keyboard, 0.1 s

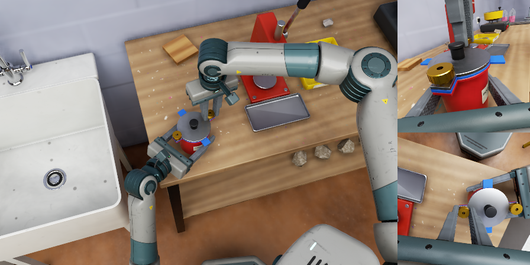R 39 930 521, 0 100 0, -91 0 -41, 25. L 6 1013 504, 61 26 75, 78 0 -63, 89. Base. Camera 1055, 1 90 44, 100 -1 0

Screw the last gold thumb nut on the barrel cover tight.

R> e12 x25 L> x10
